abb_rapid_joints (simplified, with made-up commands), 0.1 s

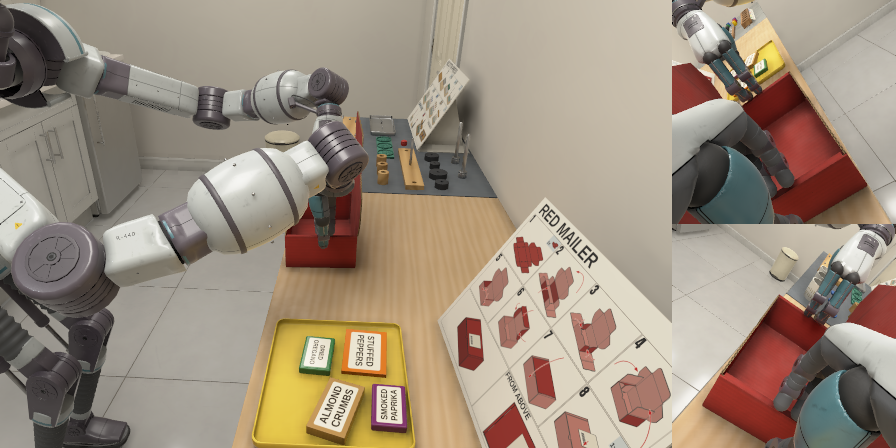R joints 87 31 -46 78 91 -89 -57, 796 -119 961, 0 2 -100, -6 100 2, 30, tips 22 33 153, 30 83 155, 6 83 154. L joints 84 38 -46 86 91 -82 -51, 775 154 958, 4 -4 -100, -7 100 -4, 29, tips 21 -33 153, 30 -83 155, 6 -82 153. Torso joints 442. Base. Camera 847 -1011 1460, -3 88 -47, 100 4 3
T_ROB_R: MoveAbsJ [87.0,30.7,-46.1,77.7,90.8,-88.6,-57.0], v10, fine, tool0;
T_ROB_R: g_MoveTo 29.6;
T_ROB_R: Set_thumb [21.5,33.3,153.1];
T_ROB_R: Set_index [29.8,83.3,155.0];
T_ROB_R: Set_middle [5.9,83.2,154.4];
T_ROB_L: MoveAbsJ [83.8,38.0,-45.8,86.1,91.1,-81.9,-50.8], v10, fine, tool0;
T_ROB_L: g_MoveTo 28.8;
T_ROB_L: Set_thumb [21.5,-32.9,152.9];
T_ROB_L: Set_index [29.5,-82.6,154.6];
T_ROB_L: Set_middle [5.9,-81.7,153.3];
Set_torso [442.0];
Set_base [0.0,0.0,0.0];

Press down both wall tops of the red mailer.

T_ROB_R: MoveAbsJ [87.1,30.3,-47.1,76.9,89.7,-88.6,-57.6], v100, fine, tool0;
T_ROB_R: g_MoveTo 34.0;
T_ROB_R: Set_thumb [21.7,33.0,153.1];
T_ROB_R: Set_index [30.8,91.3,156.0];
T_ROB_R: Set_middle [5.9,83.4,154.5];
T_ROB_L: MoveAbsJ [84.1,37.2,-47.1,84.3,90.2,-82.9,-50.9], v150, fine, tool0;
T_ROB_L: g_MoveTo 39.3;
T_ROB_L: Set_thumb [21.1,-32.2,153.0];
T_ROB_L: Set_index [29.4,-82.1,154.6];
T_ROB_L: Set_middle [4.9,-102.6,161.3];
Set_torso [440.2];
Set_base [0.0,-0.1,0.0];
